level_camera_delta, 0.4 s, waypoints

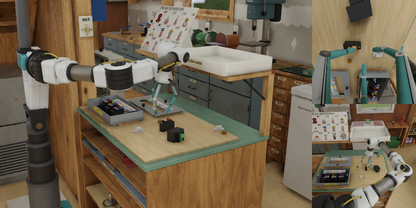R 11 557 1696, -14 98 12, -99 -13 -6, 60, tips 0 -36 200, 32 18 200, -31 18 199. Base. Camera 1558, 0 30 95, 100 1 0

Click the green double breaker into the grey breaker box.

R590502395491569511501t500501500i500500500m500500500 B500500500
